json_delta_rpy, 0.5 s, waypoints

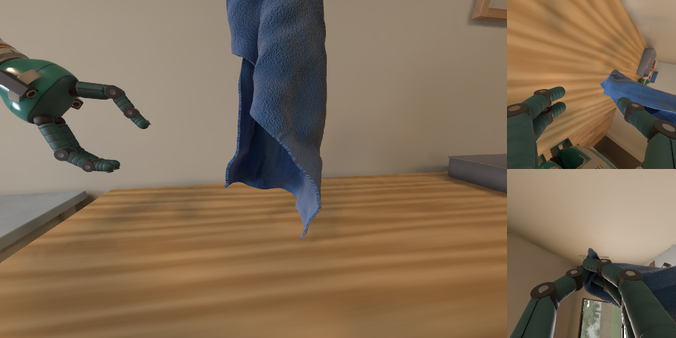R 482 -129 561, 57 79 23, 15 17 -97, 0, tips 0 -9 146, 12 -3 144, -12 6 148. L 520 155 216, 5 -76 -65, 15 -63 76, 70, tips 0 44 146, 12 -43 147, -12 -43 147. Base. Head -9 17. Camera 199 -14 261, 94 -14 -30, -15 -99 0

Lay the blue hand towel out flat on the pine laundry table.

{"right": {"position": {"x": -4.1, "y": -4.1, "z": -7.9}, "rotation": {"roll": -1.6, "pitch": 0.3, "yaw": 8.5}, "thumb": {"thumb_x": 0.0, "thumb_y": 13.6, "thumb_z": -6.5}, "index": {"index_x": 0.0, "index_y": -3.6, "index_z": -1.9}, "middle": {"middle_x": 0.0, "middle_y": -13.5, "middle_z": -6.1}}, "left": {"position": {"x": -1.7, "y": -7.0, "z": 10.4}, "rotation": {"roll": -5.6, "pitch": 14.5, "yaw": 3.9}, "grip": 0.56, "thumb": {"thumb_x": 0.0, "thumb_y": 0.3, "thumb_z": 0.0}, "index": {"index_x": 0.0, "index_y": -0.4, "index_z": 0.0}, "middle": {"middle_x": 0.0, "middle_y": -0.4, "middle_z": 0.0}}, "base": {"forward": 0.0, "left": 0.1, "turn_left": 0.0}, "head": {"pan": 0.1, "tilt": 0.1}}
